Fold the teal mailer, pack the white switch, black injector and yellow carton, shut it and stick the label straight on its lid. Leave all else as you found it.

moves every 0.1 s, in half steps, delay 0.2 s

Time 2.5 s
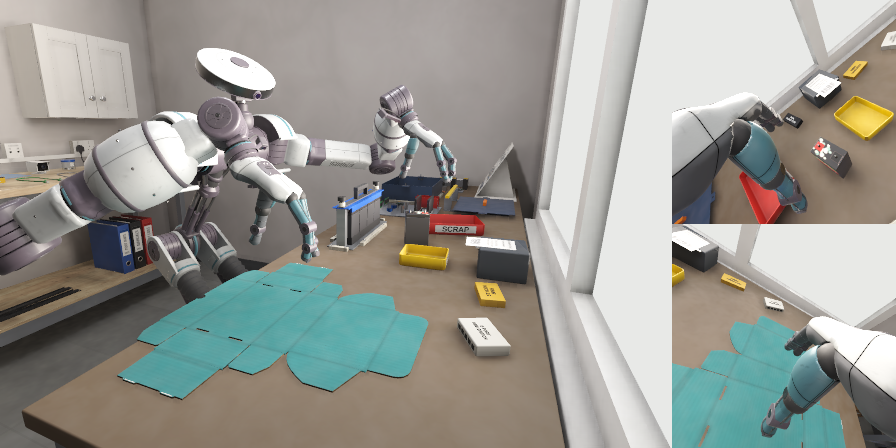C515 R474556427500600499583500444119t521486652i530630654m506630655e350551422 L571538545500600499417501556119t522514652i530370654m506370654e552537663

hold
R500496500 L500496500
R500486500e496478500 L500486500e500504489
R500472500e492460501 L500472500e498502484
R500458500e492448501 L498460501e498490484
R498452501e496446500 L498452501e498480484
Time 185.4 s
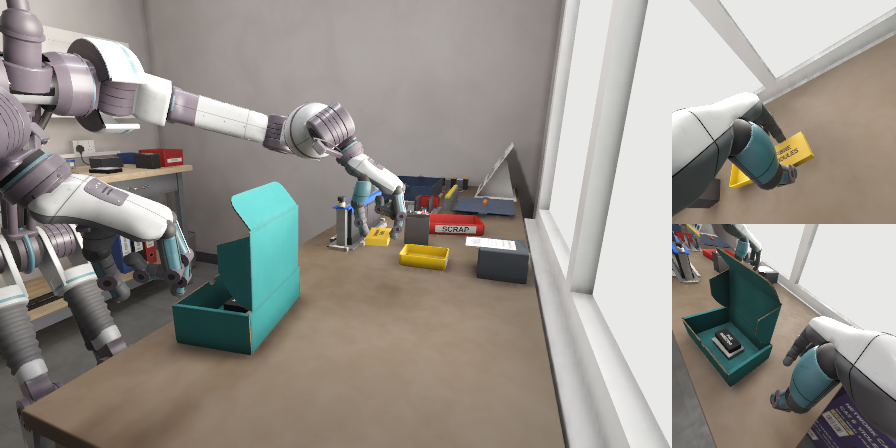C515 R437553369496596526599500516031t521523654i522593655m508554593e312463316 L520556454501600500403501525026t521475653i522411655m509445579e457509571

L387502530
L387500530
R500500500 L387502530501502502500
L387500530e477488541
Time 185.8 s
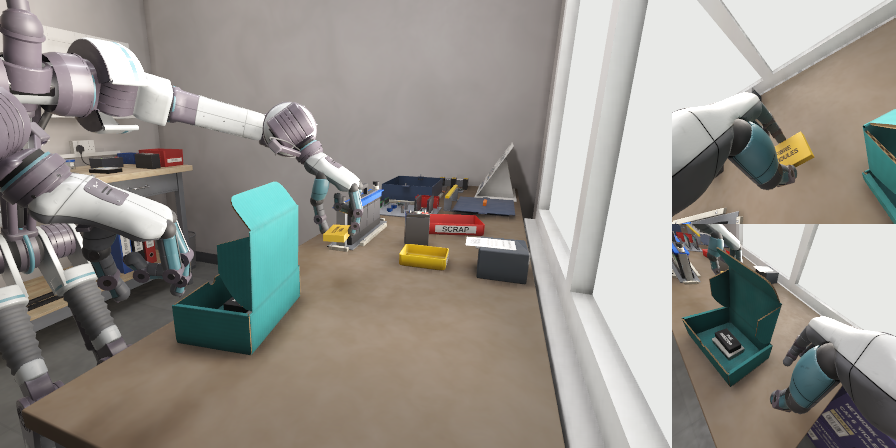C515 R437553369496596526599500516031t521523654i522593655m508554593e312463316 L497556460501600500403501525026t521475653i522411655m509445579e452508582

L387500528e480488533
L387500524e485492523
L387502513
L391500490501502504500
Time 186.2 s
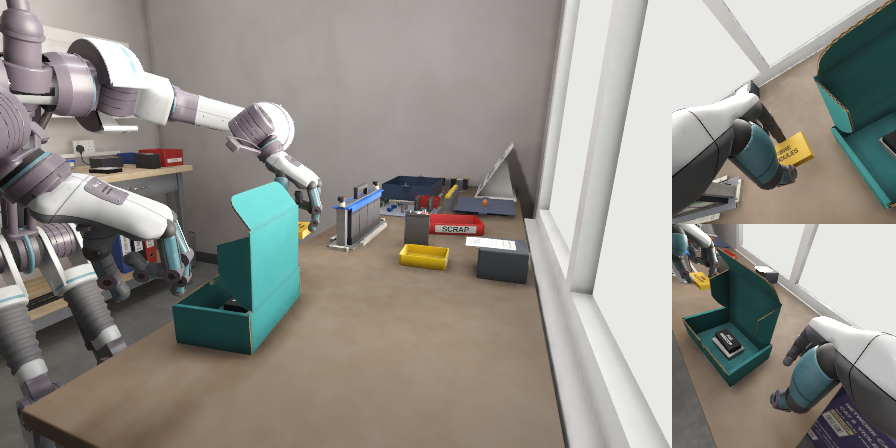C515 R437553369496596526599500516031t521523654i522593655m508554593e312463316 L477556466501600499403502526026t521475653i522411655m509445579e449506589

L398500462
L416502431t502492499m500499499
L439506406e549558376
L461508391503502501500e548554362
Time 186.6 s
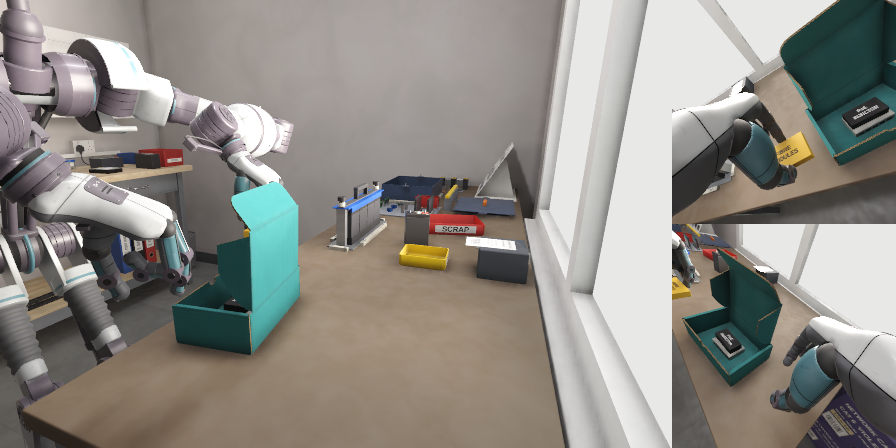C515 R437553369496597526599500516031t521523654i522593655m508554593e312463316 L456556463501600499404501526026t521475653i522411655m509445579e449509586

L476508385e541548360
L487512387e530542369
L499512391e521532381
L507514399e513524399
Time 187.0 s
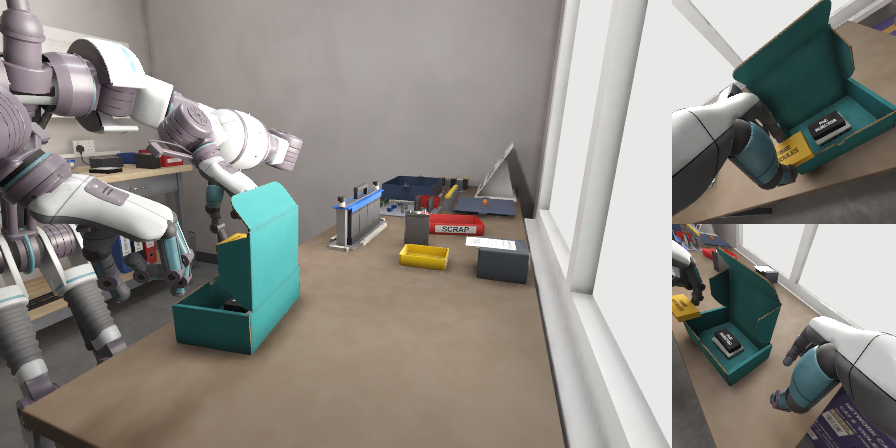C515 R437553368495597526599500516031t521523654i522593655m508554593e312463316 L448558438500600501404500527027t522475653i522411655m509444578e459523553

L507514412e508518414
L506508436497502499500
L503504469
hold
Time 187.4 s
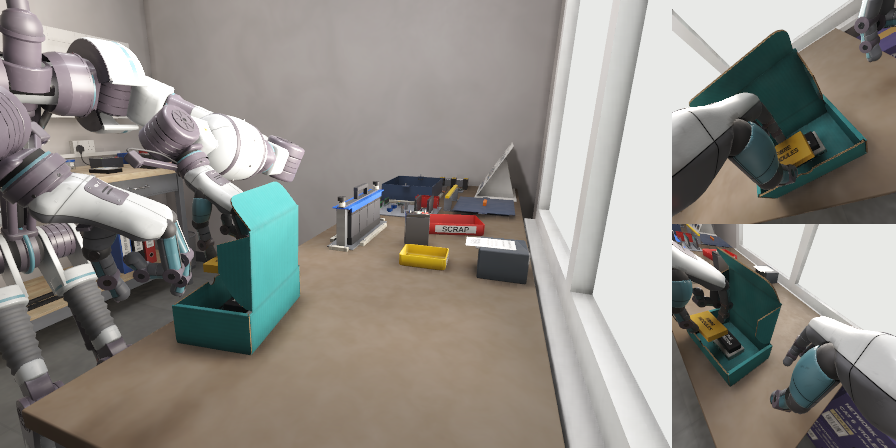C515 R437553369496597526599500516031t521523654i522593655m508554593e312463316 L449560421499600501404499527027t522475653i522411655m509444578e461526538

hold
hold
hold
L521520494
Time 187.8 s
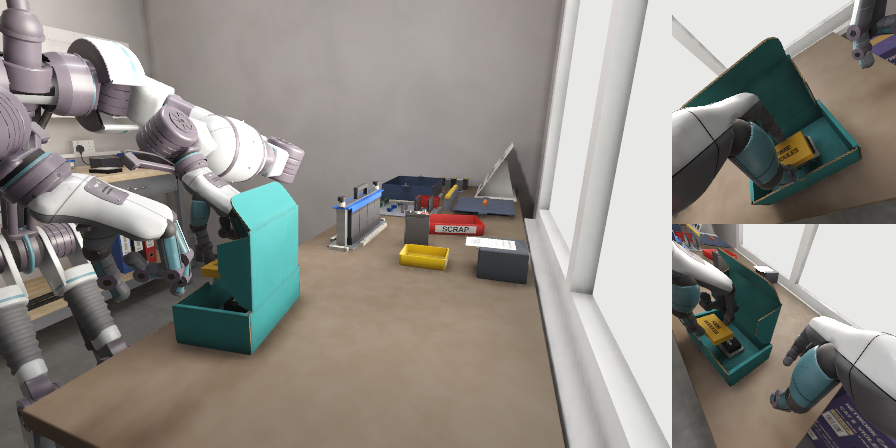C515 R437553369496597526599500516031t521523654i522593655m508554593e312463316 L449561419500600500404500528027t522475653i522411655m509444578e461527534

L539538490t500493499
L541546491
L529538493
L518536495e496508506
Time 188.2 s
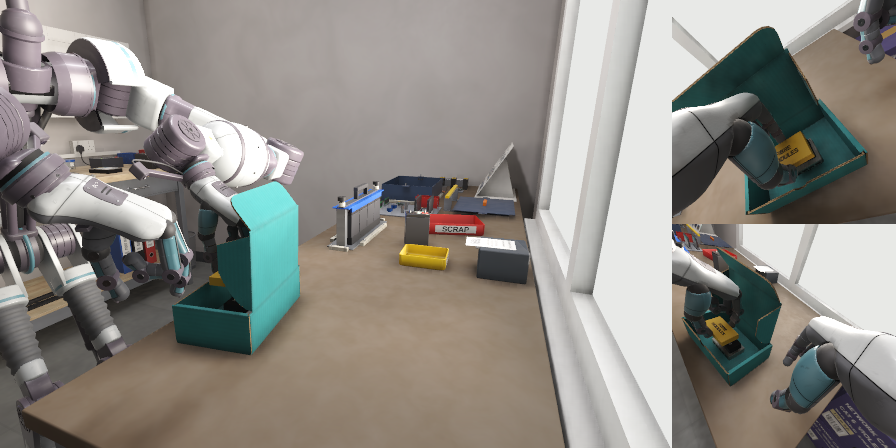C515 R437553368496597526599500516031t521523654i522593655m508554593e312463316 L454566418500600500404500528027t522475653i522411655m509444578e460528535

L507534497t500494499i501506499e497508503
L502522499t500498500i500502500e497506503
Lt500501500i500499500
hold
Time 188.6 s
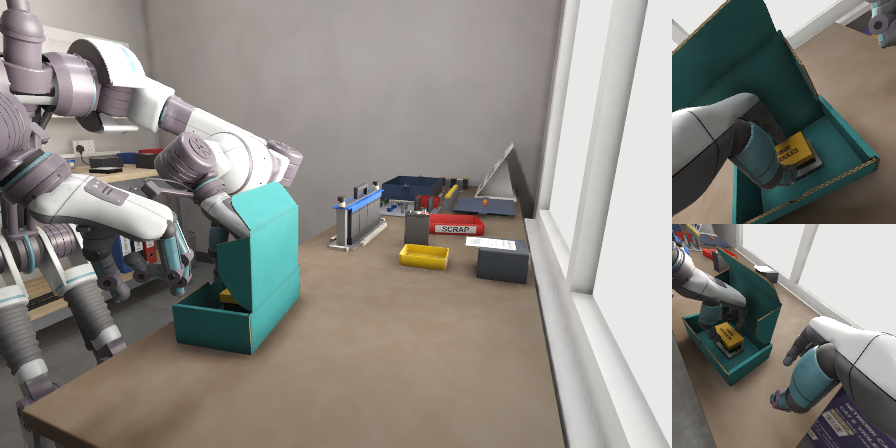C515 R437553369496597526599500516031t521523654i522593655m508554593e312463316 L457573417500600500404500528027t522475653i522411655m509444578e459530537

Lt500501500i500499500
L500500500t500501500i500499500
Lt500503500i499497500
Lt500503500
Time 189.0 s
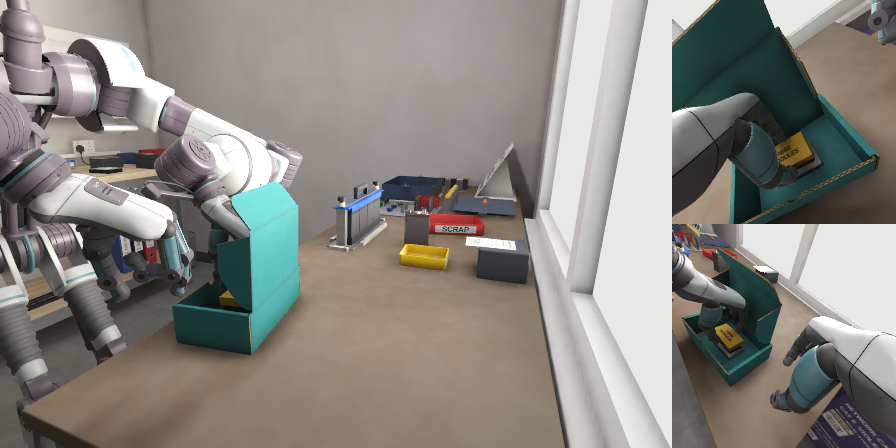C515 R437553369496597526599500516031t521523654i522593655m508554593e312463316 L457573417500600500404500528030t522477653i522409655m509444578e459530537

Li500497500m500501504
Lt500501500i500498500m500502509
Lm500502509
Lm500501508
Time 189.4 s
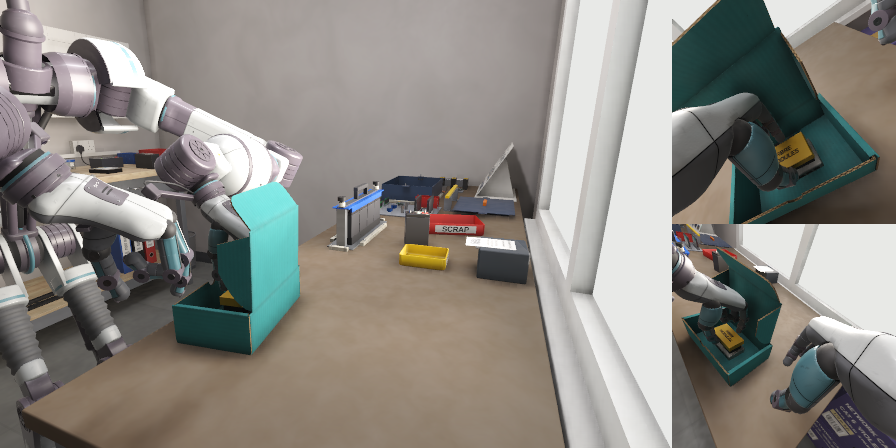C515 R437553369496597526599500516031t521523654i522593655m508554593e312463316 L457573417500600500404500528033t522479653i522406655m509445581e459530537

Lm500500506
hold
hold
R511508500495480498500t500497500i500503500 L496480501
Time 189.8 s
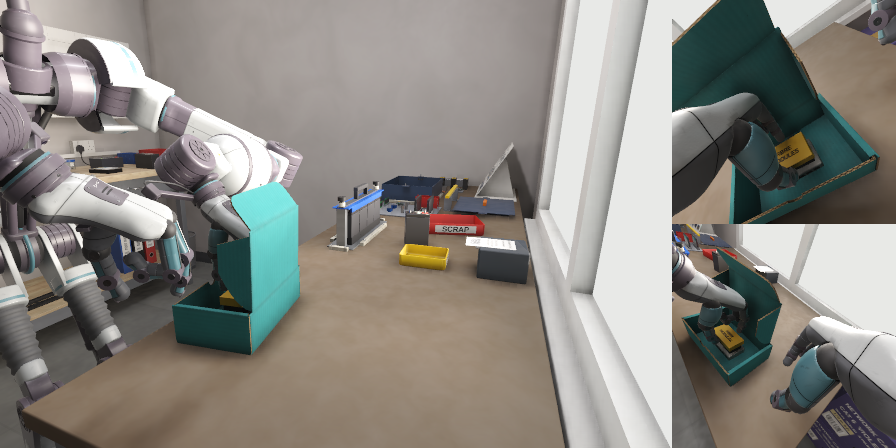C515 R437553369496597526599500516031t521523654i522593655m508554593e312463316 L457573417500600500404500528033t522479653i522405655m509446591e459530537

R522516500492460497500t500493500i500507500 L487458505t500501500i500498500m500500501
R526520501490450497500t500493500 L468438516t500505500i500495500
R526518496492448497500e550540507 L451434534i500495500e508478505
R531518497495448498500 L451444563t500504500i500496500e505476537
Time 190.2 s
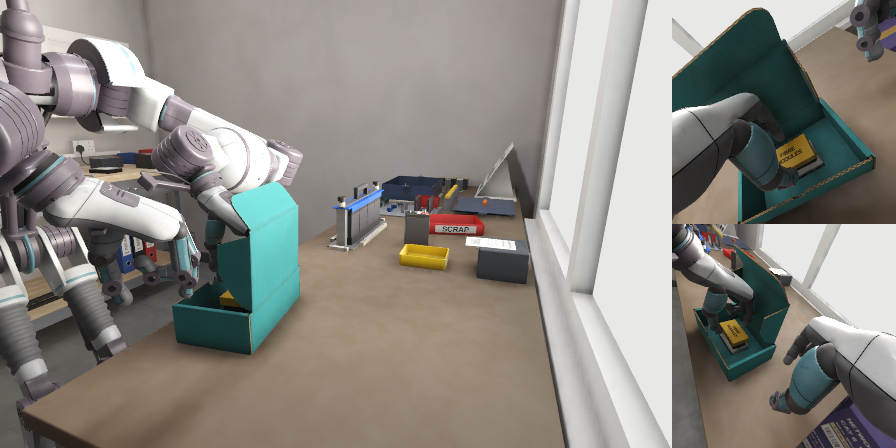C515 R440556368492598520593500538039t521517654i522599655m508554593e317469316 L454566418500600500404500528035t521481653i522403655m509446593e460528537

R538522494498448501500 L462462591e497476572
R553532493500450504500 L480480610e489476600
R567534490501450504500 L496484613e482468616
R569538489502448506500 L514484610e475458625
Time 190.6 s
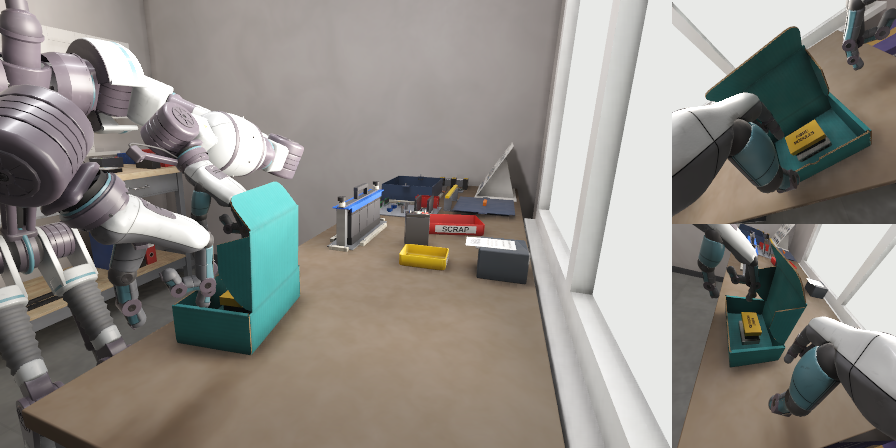C515 R446559367487598515576500565041t521516654i522600655m508554593e327475318 L446557432501600499404501528041t522484653i522400655m509446593e460525544

R563534487502448506500 L531478604499500503500t500501500i500499500e466446630
R558530489502448506500 L552464587489498506500t500503500i500497500e459434640
R552530491502452506500 L567450571479498508500e451422641
R535518495501470504500 L580436547469500509500e444422628
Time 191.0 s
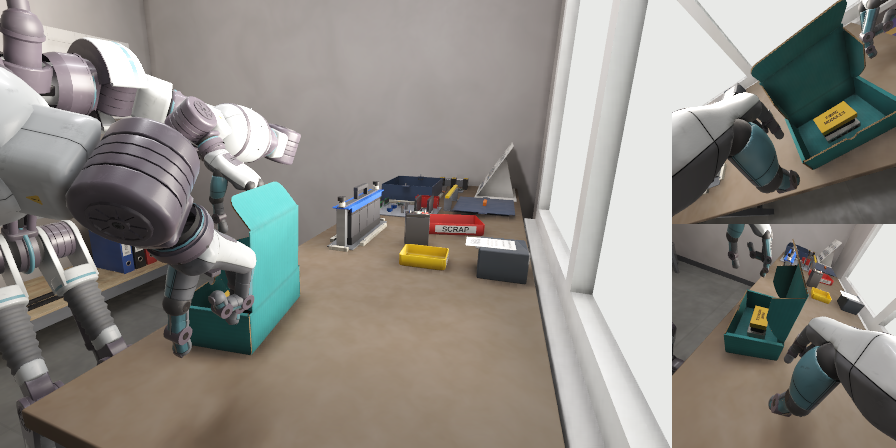C515 R459566364479597511548500588041t521516654i522600655m508554593e351485327 L450554453500600498404500528042t522485653i522399655m509446593e456517569

R514508497499488503500 L587434527467500508500
L592438501477500507500
L593444480
L597452461500500500500
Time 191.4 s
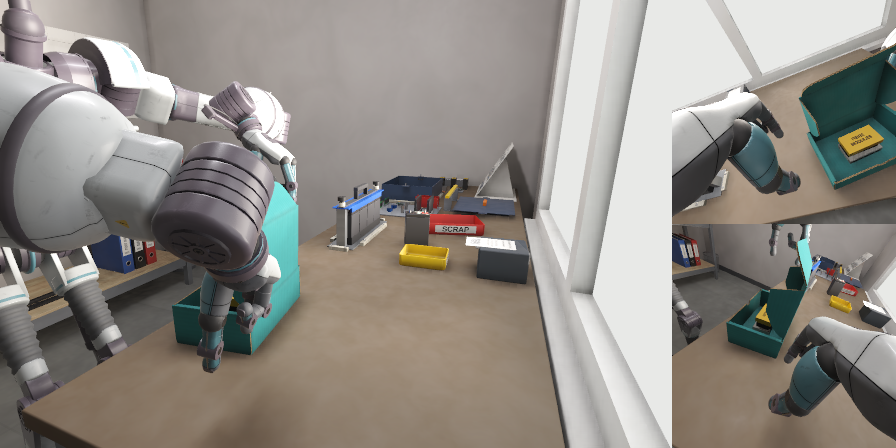C515 R465569363475597509531499595041t521516654i522600655m508554593e367491338 L467541461494598480404500527045t522487653i522397655m509446593e446502593

L600460454506500498500e544506436
L597464451507500497500e548504424
L588462445507498495500e548504418
L557468425505498496500e548512407
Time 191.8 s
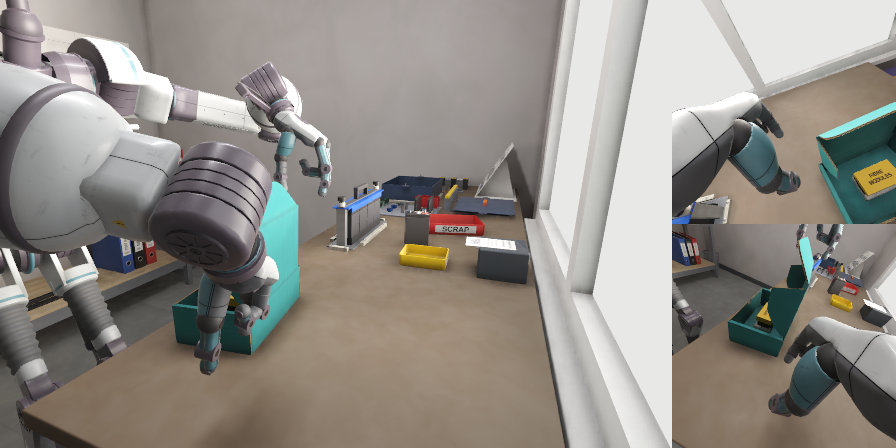C515 R464570362475597508531500595041t521516654i522600655m508554593e367491338 L489531452493598481404499528045t522487653i521397655m509446593e453501583

L526478405503500497500e548512394
L495490395e541514395
L479496399e533514400
L472498410e524512412
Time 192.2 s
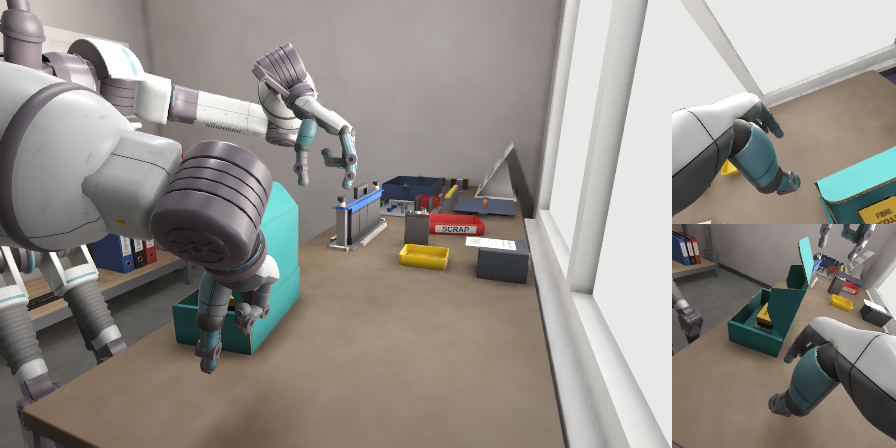C515 R464570362475597508531500595041t521516654i522600655m508554593e367491338 L496526437494598483404499528045t522487653i521397655m509446593e460503568

L476500426
L486498456
hold
hold
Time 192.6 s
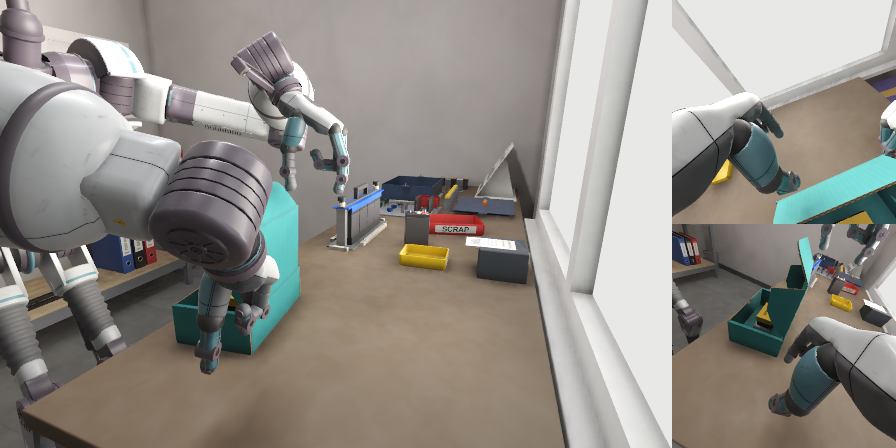C515 R464570362475597508531500595041t521516654i522600655m508554593e367490338 L490525419495599484404499528045t522487653i522397655m509446593e466505547

hold
hold
hold
R500498500
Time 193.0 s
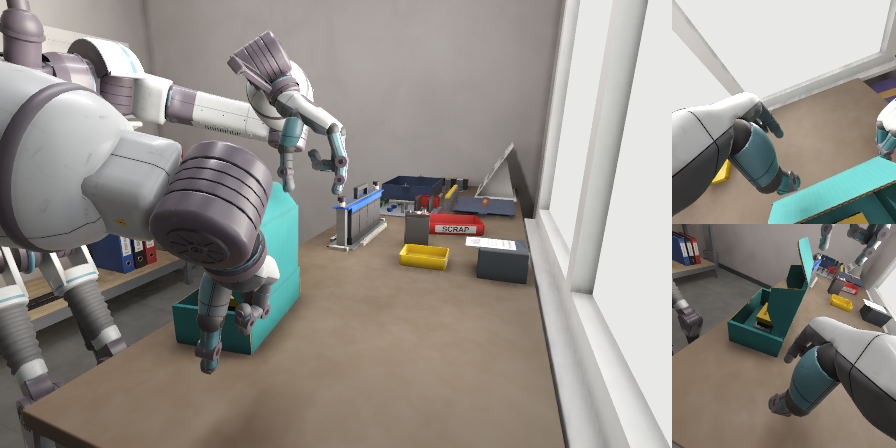C515 R464570362475597508531500595041t521516654i522600655m508554593e367490338 L491525420495598483404500527045t522487653i522397655m509446593e466505547

hold
hold
hold
hold
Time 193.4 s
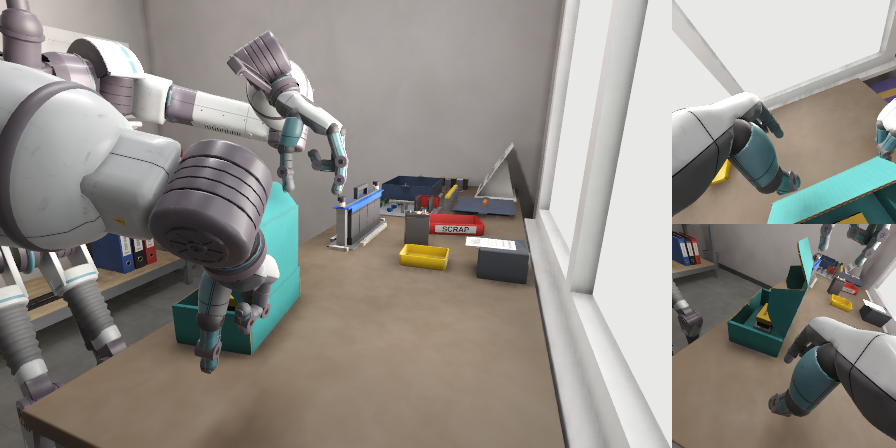C515 R464569362475597508531500595041t521516654i522600655m508554593e367490338 L491525419495598483404500528045t522487653i522397655m509446593e466506547

L474506493
L447514490
L431518494
R500500500 L433518504
L435520514e497508508
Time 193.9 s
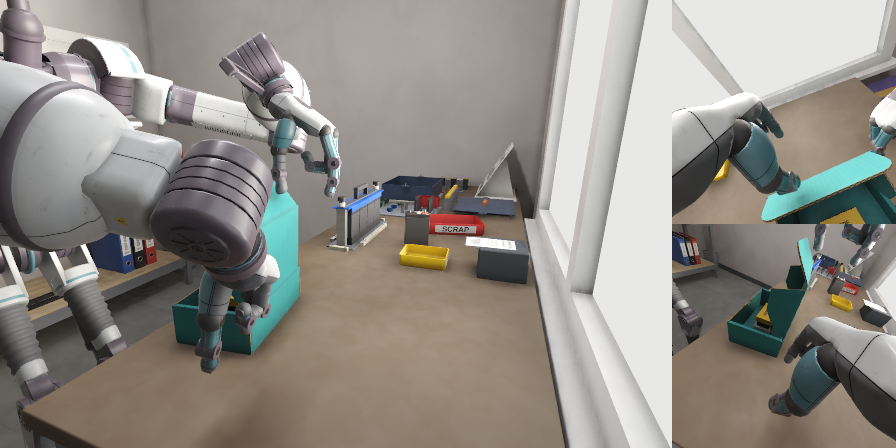C515 R464569362475597508531500595041t521516654i522600655m508554593e367490338 L484527418495598483404500527045t522487653i521397655m509446593e466508546

L438524517t500501500e496508512
L438530517e493514511
L440534516e491518510
L442538516
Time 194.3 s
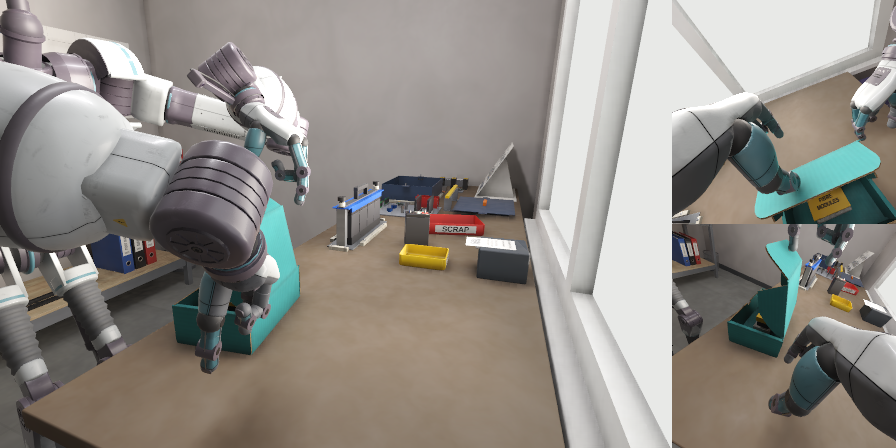C515 R464570363475597508531500595041t521516654i522600655m508554593e367491338 L472531421495598483404500527045t522487653i521397655m509446593e465509548

L447540514
L454544513504500505500t500502500
R502502506 L463542510507500512500t499502500
R512510538 L476538505512500521500t499502500
